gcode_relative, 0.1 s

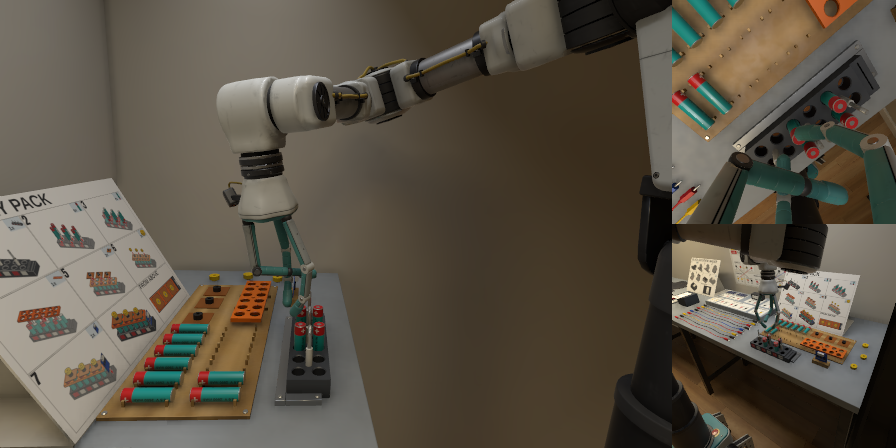R 438 -227 106, -15 -4 -99, -92 -35 16, 49, tips 0 53 154, 17 10 200, -17 10 199. Base. Camera 405 304 351, -8 -98 -21, -100 7 5

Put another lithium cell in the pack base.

G91 G1 X21.7 Y9.5 Z-3.0 A-0.2 B2.8 C-3.1 S49.1
